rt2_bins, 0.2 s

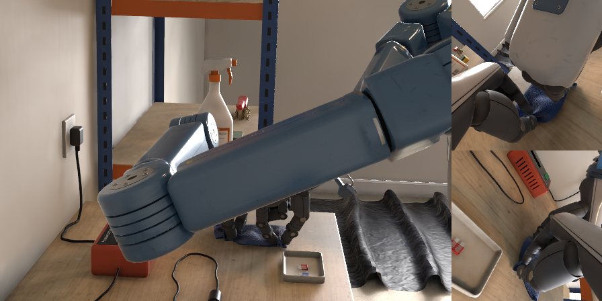R 580 79 22, 25 -26 -93, 72 69 0, 0, tips 22 56 175, 23 80 176, 10 64 89, -14 61 79, -31 59 72. L 670 130 22, 2 -7 -100, -34 94 -7, 0, tips 22 -55 175, 23 -78 176, 9 -64 89, -14 -61 79, -31 -59 72. Camera -475 1171 589, 73 -64 -24, -66 -75 3

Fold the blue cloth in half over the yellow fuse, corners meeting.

0 130 126 135 128 128 128 255 128 128 128 128 128 128 128 128 128 128 128 128 128 128 128 130 126 133 128 128 128 255 128 128 128 128 128 128 128 128 128 128 128 128 128 128 128
